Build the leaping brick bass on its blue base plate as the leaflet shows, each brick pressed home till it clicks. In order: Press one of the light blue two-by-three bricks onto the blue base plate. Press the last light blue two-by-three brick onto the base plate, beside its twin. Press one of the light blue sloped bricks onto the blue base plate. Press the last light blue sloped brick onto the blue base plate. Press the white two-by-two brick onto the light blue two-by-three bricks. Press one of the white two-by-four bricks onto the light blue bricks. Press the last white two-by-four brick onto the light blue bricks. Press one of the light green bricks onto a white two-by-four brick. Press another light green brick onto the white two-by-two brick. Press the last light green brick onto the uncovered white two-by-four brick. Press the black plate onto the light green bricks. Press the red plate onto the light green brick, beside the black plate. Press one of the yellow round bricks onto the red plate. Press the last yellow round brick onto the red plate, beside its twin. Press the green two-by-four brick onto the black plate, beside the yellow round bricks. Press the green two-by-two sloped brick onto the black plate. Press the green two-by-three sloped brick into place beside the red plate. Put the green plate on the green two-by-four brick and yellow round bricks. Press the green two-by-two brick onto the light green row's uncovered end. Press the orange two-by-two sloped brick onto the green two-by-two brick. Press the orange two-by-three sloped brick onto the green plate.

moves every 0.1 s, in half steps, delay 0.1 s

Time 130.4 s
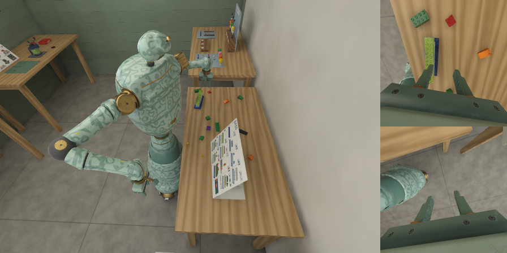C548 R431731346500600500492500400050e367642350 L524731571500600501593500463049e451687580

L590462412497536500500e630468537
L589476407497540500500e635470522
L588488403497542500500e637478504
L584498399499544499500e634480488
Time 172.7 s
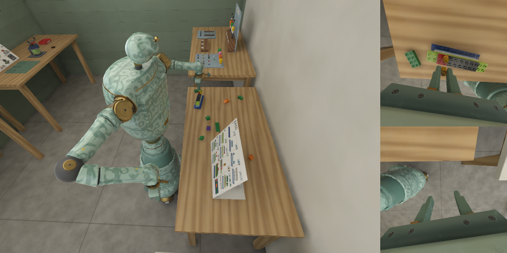C548 R447731340500600500517500401050e384642328 L507746581500600500479500402015e435683584

hold
hold
L500510497
L500520494
L502522496
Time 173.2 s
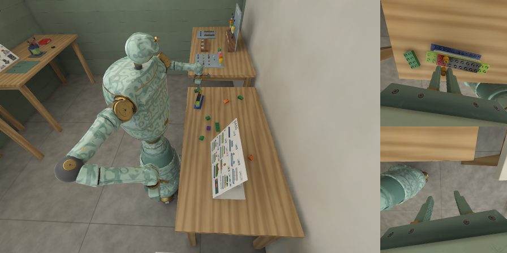C548 R447731340500600500517500401050e384642328 L506748580500600500479500402015e435684584

L501516499
L503512500
L503510500
L500508500
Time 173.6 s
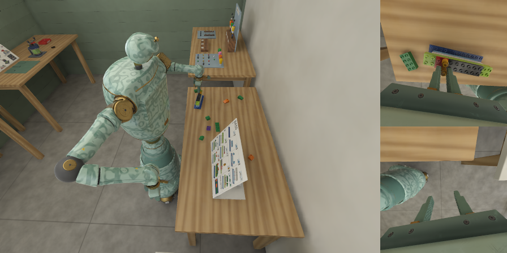C548 R447731340500600500517500401050e384642328 L507751580500600500479500402015e436686583

L499506501
L499508501
L500512500
L500516500
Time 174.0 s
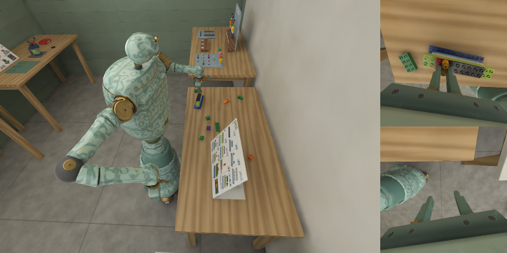C548 R447731340500600500517500401050e384642328 L507753580500600500479500402015e436687582

L500518500
hold
hold
L499512499
L499506499
